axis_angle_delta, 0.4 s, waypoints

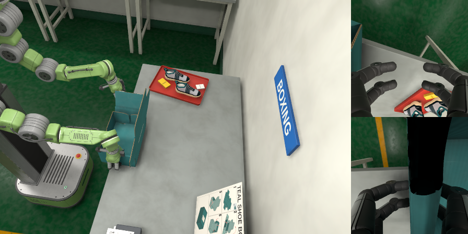R 596 -130 819, 2 1 -100, 0 100 1, 5, tips 18 -5 127, 18 15 128, -18 15 129, -18 -5 129. L 530 266 899, 24 16 -96, -37 93 6, 43, tips 18 30 131, 18 -29 130, -18 -30 131, -18 30 131. Base. Camera 892 -656 2014, -2 59 -80, 99 13 7

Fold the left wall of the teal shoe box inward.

right position: -0.3 0.0 -1.0; rotation: -0.44 0.88 0.15 0.7; gripper: 0.0; thumb: 0.0 1.1 -0.9; index: 0.0 -2.3 -1.6; middle: 0.0 -2.4 -1.7; ring: 0.0 2.4 -2.0
left position: 3.8 -4.6 3.6; rotation: -0.24 0.57 -0.78 17.8; gripper: 4.4; thumb: 0.0 0.0 0.0; index: 0.0 -0.1 0.1; middle: 0.0 0.0 0.0; ring: 0.0 0.1 0.0
base: 0.0 0.0 0.0
